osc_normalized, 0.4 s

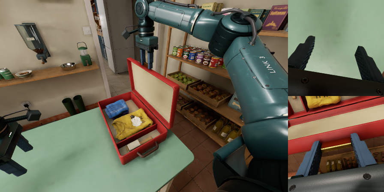R 564 -273 345, 1 -5 -100, 100 9 0, 50. L 414 228 169, 0 0 -100, -100 -8 0, 70. Base. Head -26 35. Camera 108 -38 521, 73 -35 -58, -43 -90 0

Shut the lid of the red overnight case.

[-0.015, 0.185, -0.012, -0.041, -0.015, -0.006, 0.14, 0.000, 0.000, 0.000, 0.000, 0.000, 0.000, -0.27, 0.000, 0.000, 0.000, 0.000, 0.000]
